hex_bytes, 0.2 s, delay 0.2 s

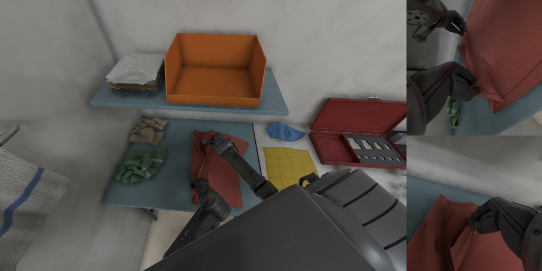R 46 660 475, -36 91 22, 36 -8 93, 0, tips 11 44 101, 19 47 106, 3 50 106, -11 41 103, -23 43 92. L -27 653 213, -47 88 3, -7 -1 -100, 1, tips 14 -37 102, 18 -51 105, 4 -50 105, -11 -45 103, -24 -46 92. Base. Head -26 52. Camera 1475, 0 78 62, 100 0 0

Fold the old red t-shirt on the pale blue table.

8C47E47D57F080F7D4FFF8008008008008008008008008008008008008008008007817F77F47F482C805FFF800800800800800800800800800800800800800800800800800800800800
